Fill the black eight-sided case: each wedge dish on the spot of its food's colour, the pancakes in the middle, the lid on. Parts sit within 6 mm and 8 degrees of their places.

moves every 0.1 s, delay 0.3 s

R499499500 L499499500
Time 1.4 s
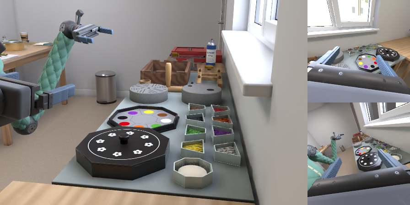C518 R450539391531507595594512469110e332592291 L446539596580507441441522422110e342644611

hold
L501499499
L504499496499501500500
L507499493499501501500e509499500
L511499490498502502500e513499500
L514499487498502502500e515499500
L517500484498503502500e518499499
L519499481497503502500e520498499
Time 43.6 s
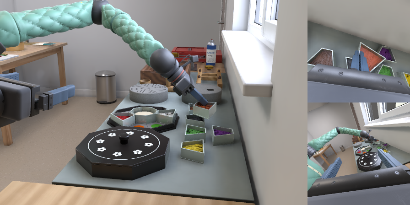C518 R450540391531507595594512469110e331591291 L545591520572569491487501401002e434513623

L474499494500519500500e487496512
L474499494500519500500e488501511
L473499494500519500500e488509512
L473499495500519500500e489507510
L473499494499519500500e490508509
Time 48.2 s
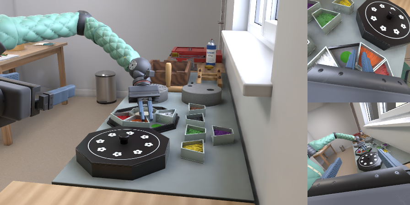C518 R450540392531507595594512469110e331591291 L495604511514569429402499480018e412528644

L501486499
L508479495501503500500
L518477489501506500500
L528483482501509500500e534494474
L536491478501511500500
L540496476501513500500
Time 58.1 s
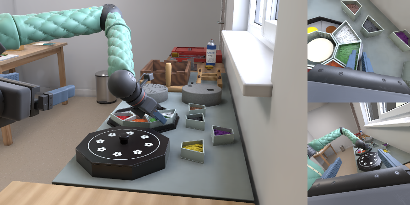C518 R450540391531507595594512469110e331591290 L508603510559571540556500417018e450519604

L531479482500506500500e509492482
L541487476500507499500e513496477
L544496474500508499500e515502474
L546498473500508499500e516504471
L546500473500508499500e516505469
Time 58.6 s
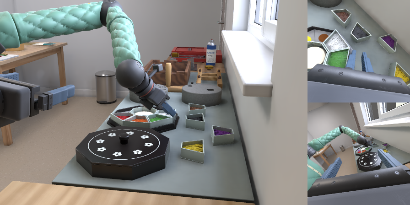C518 R450540391531507595594512469110e331591290 L520594502562570535549500413018e453514598

L546500473500509499500e515505469
L544500474500509499500e514507470
L541501475499508499500e513509471
L533503480499506499500e511510475
L524506487500505499500e509510479
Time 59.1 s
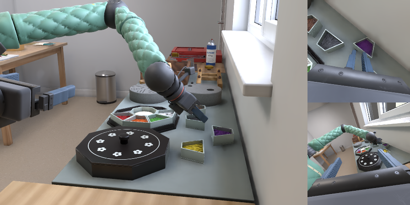C518 R450540391531507595594512469110e331591290 L546594487567570526536501407018e460515583

L513505493
L504502498
hold
hold
hold
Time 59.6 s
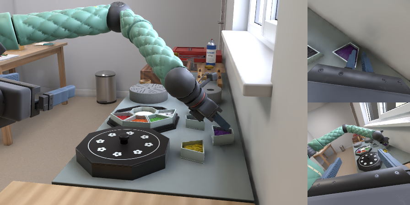C518 R450540391531507595594512469110e331591290 L557597480569569521529500404018e463518576

hold
hold
L499499501
L499499502
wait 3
L502503502
L504508504499501500500
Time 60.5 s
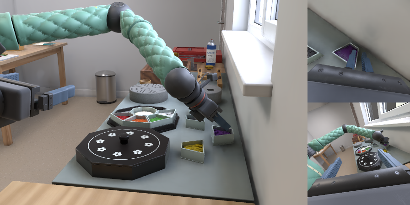C518 R450540391531507595594512469110e331591290 L557597481569569521529500404018e463518576

L504513504
L504515503
L502513502
L500508501
hold
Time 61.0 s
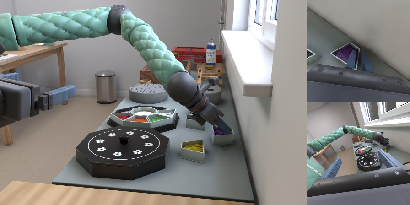C518 R450540391531507595594512469110e331591290 L559603482569569520528500404018e464521576

hold
hold
hold
L499499501500500500482
hold
hold
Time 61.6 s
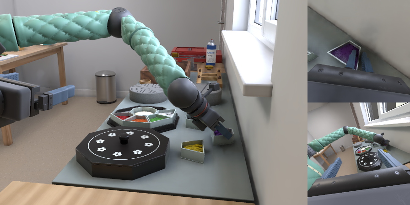C518 R450540391531507595594512469110e331591290 L559605482569569520528500404018e464523576

hold
L500497501
L500491501
L498482502e500493498
L489471508500503500500e495486510
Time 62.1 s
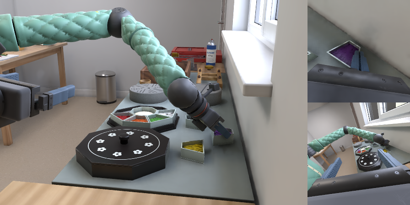C518 R450540391531507595594512469110e331591290 L559605482569569520528500404002e464523576

L479465516500506500500e489483524
L469473525500509500500e482488539
L461483531500512500500e477493547
L457494534500513500500e473499551
L456497534500513500500e470501551
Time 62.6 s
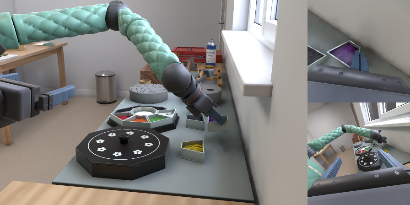C518 R450540391531507595594512469110e331591290 L551592488571569514520499402002e458515588

L457500533500513501500e468503549
L456500534500514501500e464507550
L455500534500514500500e461507548
L455500535501513500500e458508547
L456499534501513500500e455510545
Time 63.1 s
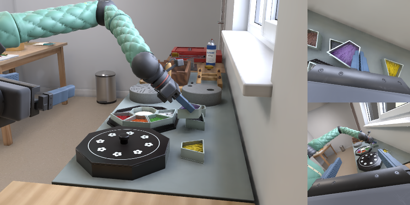C518 R450540391531507595594512469110e331591290 L528591505572570496496499400002e440515617

L455500534500513500500e450512545
L455499533500513500500e448513541
L456499533500513501500e443515541
L455499534500514501500e439518537
L455500533500513500500
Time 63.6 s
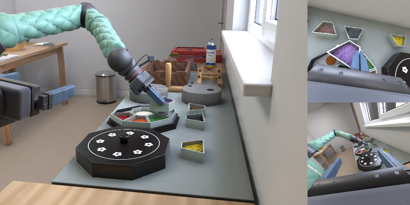C518 R450540391531507595594512469110e331591290 L504591523569569480472500404002e412520643

L456500532500513500500
L461500529500512500500
L470500522500509500500
L479501515500506500500
L490501507
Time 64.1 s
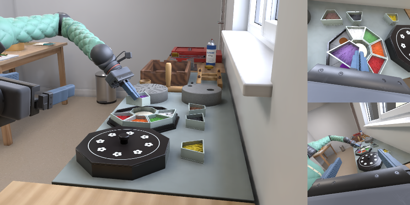C518 R450539392531507595594512469110e331591291 L481591540562570463449500414002e375533662

L496500502
L499499500
hold
hold
hold
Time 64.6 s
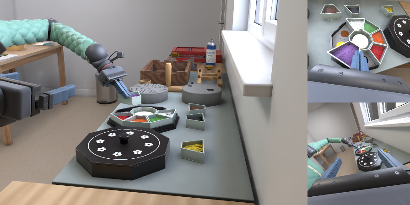C518 R450540392531507595594512469110e332591291 L476592544560570460445500417002e365537664

hold
L499498498
hold
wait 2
L499503500501501499500
L499507500
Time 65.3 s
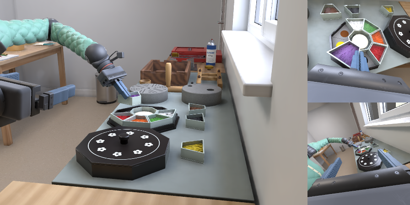C518 R450540392531507595594512469110e332591291 L476592544560570460445500417002e366537664

L500509499
L500510498
L500510498
L500509498
L499509499
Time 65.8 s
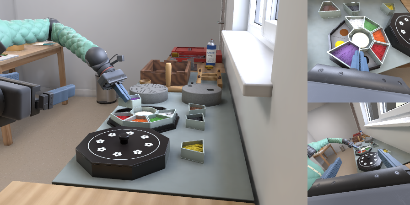C518 R450540392531507595594512469110e332591291 L476597543560570460444501417002e367537664

L499509500
L499507501
L498505501
hold
L499499500
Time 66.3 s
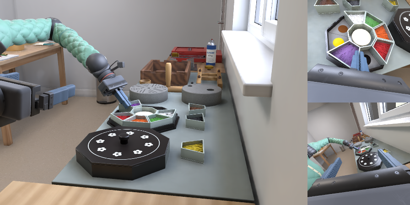C518 R450540392531507595594512469110e332591291 L476602543560570460444501417002e369537663

hold
hold
L499499500500500500516
hold
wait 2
L500494500
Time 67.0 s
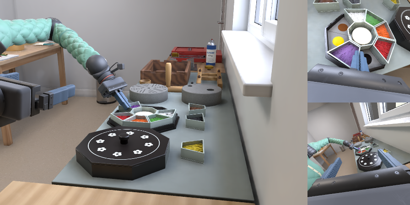C518 R450540392531507595594512469110e332591291 L476603543560570460444500417012e369537663

L500488500
L503481493
L509477481
L517479468500499500500
L522487458
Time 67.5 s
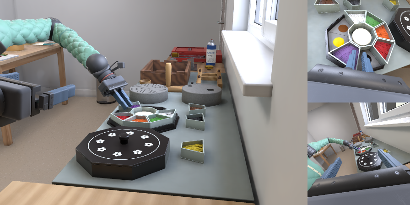C518 R450540392531507595594512469110e331591291 L476600543560570460444500417018e370536663

L524493453500499500500
L523498454500499500500e566479467
L524498454500499500500e564480464
L524497454500499500500e561484461
L524498454500499500500e557490459
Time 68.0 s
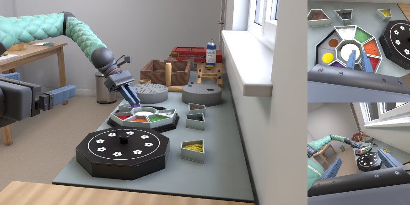C518 R451540392531507595594512469110e332591291 L487594523560570461445500416018e399526652

L524499454500499500500e554491456
L525500454500499500500e551493454
L525498454500499500500e547494454
L524499454500498500500e544496454
L524498455e540497453
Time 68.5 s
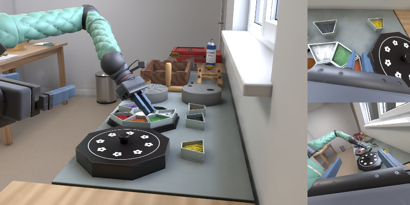C518 R450540391531507595594512469110e331591290 L501594498560570462447500415018e428519630

L524498455e537498452
L524500455500499500500e535500450
L524500456e532501450
L522501459500499499500e527503455
L518502467e522506460
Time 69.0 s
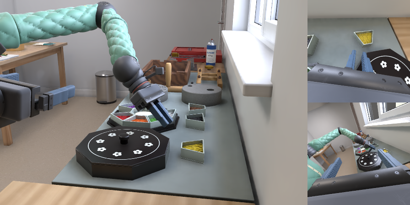C518 R450540391531507595594512469110e331591290 L515594473561571464449500414018e449517606

L512504478500499500500e515506472
L507503488e510507481
L502501496e505505491
Le503503494
hold
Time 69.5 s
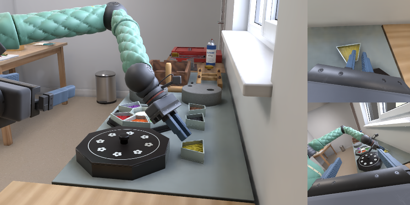C518 R450540391531507595594512469110e331591290 L525597455561571465450500413018e458518589

hold
hold
hold
hold
hold
L499499503
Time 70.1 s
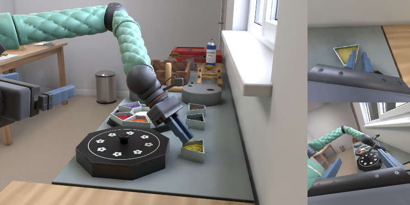C518 R450540391531507595594512469110e331591290 L525597454561571465450500413018e458518589

hold
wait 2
L502503500
L504508499
L504513499499500500500
L503516500e505511491
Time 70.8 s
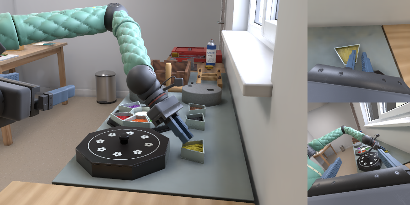C518 R450540391531507595594512469110e331591290 L526597455561571465450500413018e458519589

L501512501
L500507500
L499503501
L499501501
hold
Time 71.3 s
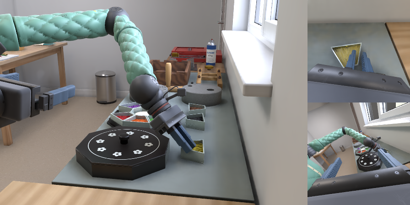C518 R450540391531507595594512469110e331591290 L528605454561571465450500413018e459523588

hold
hold
hold
L499498500
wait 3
L499499501500500500482
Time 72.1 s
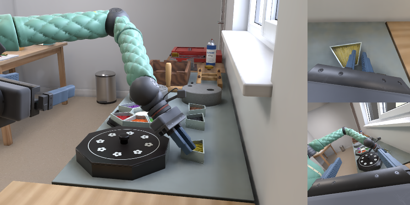C518 R450540391531507595594512469110e331591290 L527605454561571465450500413018e459523588

hold
hold
L500498501
L500494501
L499488501
L498478506500497499500
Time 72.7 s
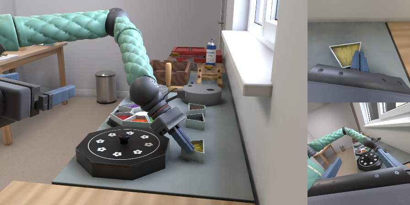C518 R450540391531507595594512469110e331591290 L528605454561571465450500413002e459524588

L496467515500493499500e496486505
L494467525500489500500e493484511
L492476536500485500500e491491516
L491490541500483500500e491499517
L491497543500482500500e492502515
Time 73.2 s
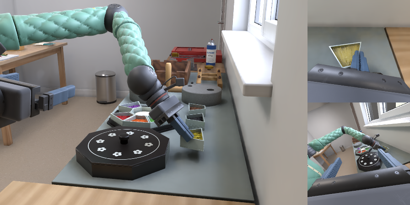C518 R450540391531507595594512469110e331591290 L526593459565570471459500409002e457517592

L490499544500481500500e492504515
L490499544500481500500e492503514
L489500543501481500500e493503512
L490499542501481500500e493503513
L489499544500481500500e492505513
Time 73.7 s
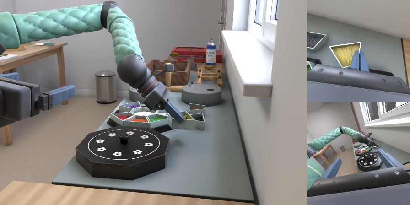C518 R450540391531507595594512469110e331591290 L521591482571570493491499400002e450517603

L489500544500481500500e492505513
L489500543500481500500e493505510
L489499543501481500500e492503512
L489499543501481500500e492503511
L488499543500481500500e491504512
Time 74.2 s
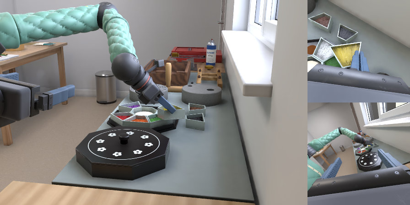C518 R450540391531507595594512469110e331591290 L516591505569571518526499403002e444518612

L487499543500481500500e490505514
L487499543500481500500e491506511
L488500543500481500500e490504512
L488500543501481500500
L488499542501481500500
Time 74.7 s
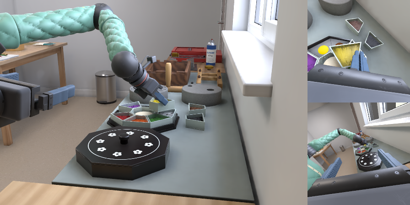C518 R450540391531507595594512469110e331591290 L510591527559571540557499418002e438520621

L488499538500483500500
L490500532500486500500
L492501524500489500500e496502504
L495501515501493500500
L497500505
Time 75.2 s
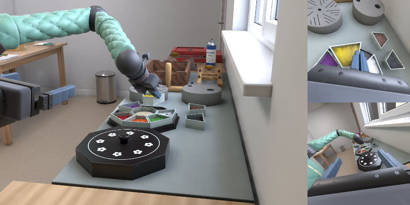C518 R450540391531507595594512469110e331591290 L504591548543571556580499440002e430522629

hold
hold
hold
L500503500499500501500
L500508500
L499510499
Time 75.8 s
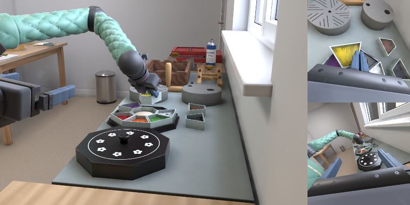C518 R450540391531507595594512469110e331591291 L502592551540570559583500445002e429522630

L499510499
L499510499
L498510499
L498509500
L499508501
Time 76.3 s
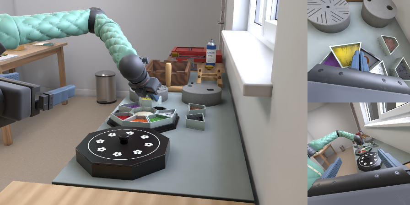C518 R450540391531507595594512469110e331591291 L503597551539571559583500445002e430525629

L499507502
L499506502
hold
hold
hold
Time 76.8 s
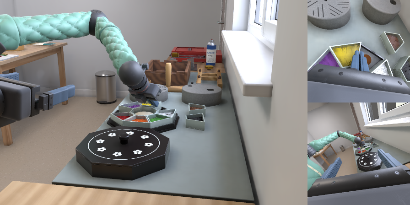C518 R450540391531507595594512469110e331591290 L502603551539571559583500445002e431527629

L500499500500500500516
hold
hold
L499499501
L499496501
L499490501e502493497
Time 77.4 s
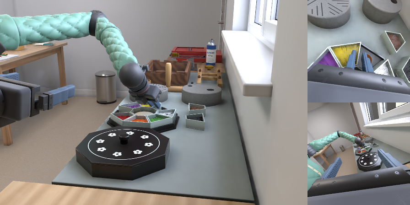C518 R450540391531507595594512469110e331591291 L503603551539571559583500445018e431527628

L504482500499498500500e504492495
L515476500498493501500e509492490
L526479500497488502500
L534488499497485502500
L538496498496484502500
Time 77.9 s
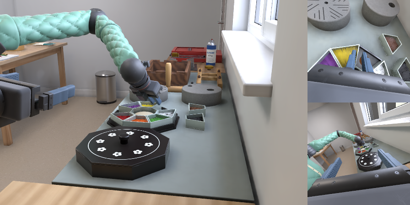C518 R450539391531507595594512469110e331591290 L506597551536572560586500449018e432524627

L539499499496483501500
L536501499496484501500e523504472
L534502499496485500500e522505472
L528504499496488500500e518506476
L520506499497492500500
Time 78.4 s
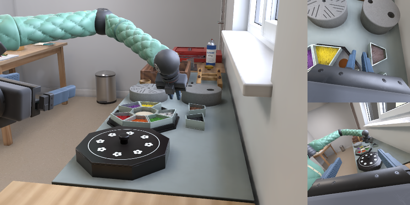C518 R450540391531507595594512469110e331591290 L526595550514577562597501477018e443524615

L512505500499495500500
hold
hold
hold
hold
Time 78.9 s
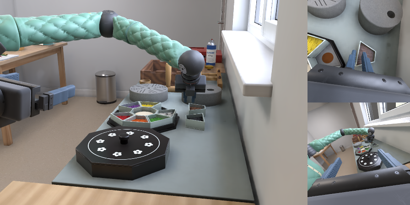C518 R450540391531507595594512469110e331591290 L536597549505580560600501491018e448526608

L500504504499500499500
L500510507
L499514508
L499515506
L500513504
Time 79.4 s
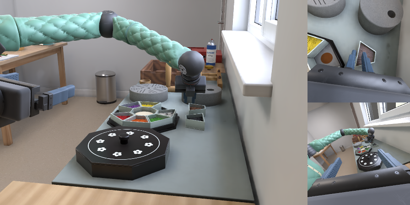C518 R450540391531507595594512469110e331591290 L536599551506580560600500491018e448527609

L500509501
L499504500
hold
hold
hold
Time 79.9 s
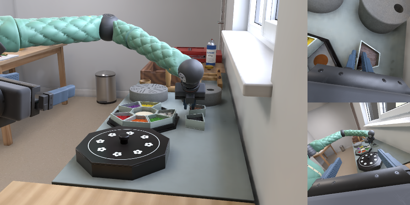C518 R450540391531507595594512469110e331591290 L536606552506580560600500491018e448530609

L499498501500500500482
hold
hold
hold
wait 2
L499495500
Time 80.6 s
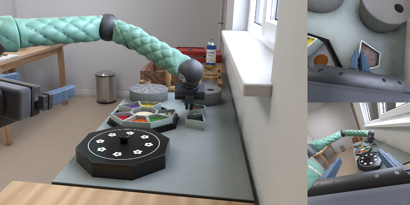C518 R450540391531507595594512469110e331591290 L536606552506580560600500491002e448530609

L499488500
L499477501500503499500
L498467501500508499500
L497468501500513500500
L496478501500517500500e492487509
L496489501500519500500
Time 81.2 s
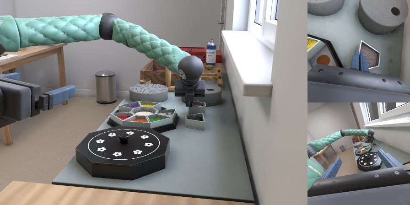C518 R450540391531507595594512469110e331591290 L536599552508580560599499487003e446527611

L496496500500519500500
L497499501500519500500
L496499501500519500500
L496498500500519500500
L495498499500519499500
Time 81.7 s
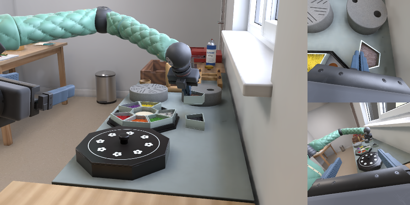C518 R450540391531507595594512469110e331591290 L534592552527580554590500456003e439522619

L495498500500519499500
L496499500500519500500e487500514
L496499499500519500500e488500512
L495498499500519500500e486501514
L494499499500519500500e486504513
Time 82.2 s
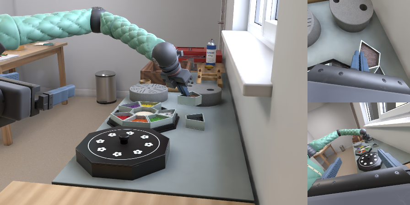C518 R450540391531507595594512469110e331591290 L532592552544580541569500427003e431523629

L495498499500519500500e485503514
L494499499500519500500e486504512
L495498498499519500500e485503513
L494499498499519500500e486503511
L494498498500519500500
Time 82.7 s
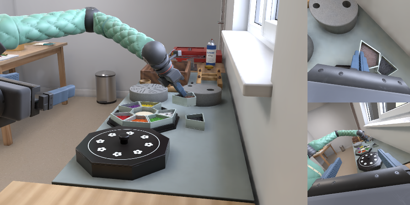C518 R450540391531507595594512469110e331591290 L530592551556580523538500408003e421524637

L494498499500519500500
L493498498500520500500
L493498499500520499500
L493498498500519499500
L493499498499519500500e491501506
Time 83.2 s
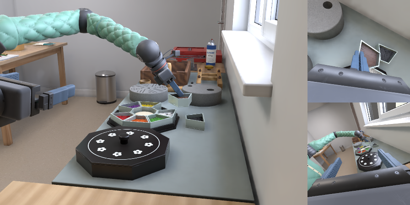C518 R450540391531507595594512469110e331592290 L527592550560580502503500400003e411525644

L492498498500519500500e492500505
L492498499500518500500e494500503
L492499499500519500500e494502503
L493497498500519500500
L491498498500520500500
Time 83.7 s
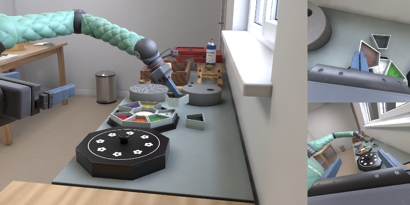C518 R450540392531507595594512469110e331591291 L523592549557580481467501406003e404526649

L491498498500520500500
L491498499500519500500
L491499499500518500500
L492499499500518500500
L493499499500516500500
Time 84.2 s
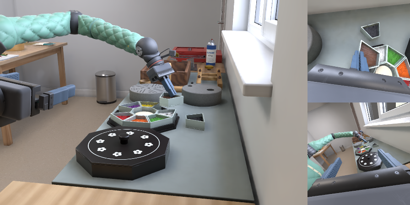C518 R450540392531507595594512469110e331591290 L520592548546580462436501423003e399528652

L494500499500511500500
L496500499500507500500
hold
L499499500
hold
